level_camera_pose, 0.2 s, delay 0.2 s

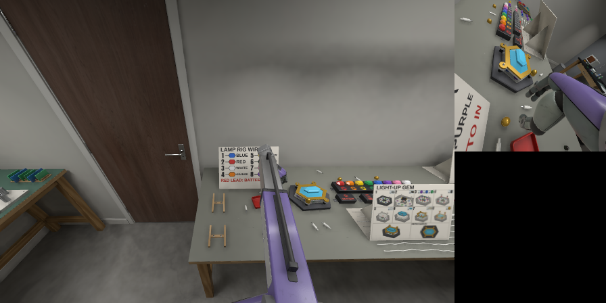R 323 705 686, 0 100 0, 86 0 -50, 38, tips 15 21 122, 24 74 123, 6 74 122, -9 31 79, -18 32 70. Base. Camera 1703, 0 57 82, 100 0 0
R581676421500600500586500450038t500500500i500500500m500500500r500500500l500500500 B500500500

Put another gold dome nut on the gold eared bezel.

R579685421500600500597500474038r500500499l500500501
